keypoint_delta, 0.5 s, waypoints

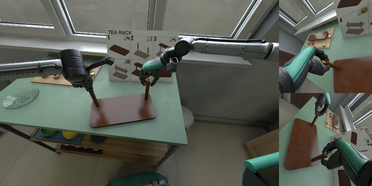R 52 360 383, 0 100 0, -93 0 36, 15, tips 15 31 124, 24 65 126, 6 58 124, -10 40 62, -21 40 56. L -209 358 331, -1 100 1, 56 1 -83, 11, tips 16 -34 124, 24 -60 125, 6 -59 125, -10 -42 56, -22 -41 51. Base. Head -11 41. Camera 492, 2 75 66, 100 -3 0

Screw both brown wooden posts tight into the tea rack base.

R499500497496501502504501499t500501500i500494500m500502501r500500504l500499504 L500500500494500509506500491t501483495i499508497m500508497r499500500l500500500 B500500500
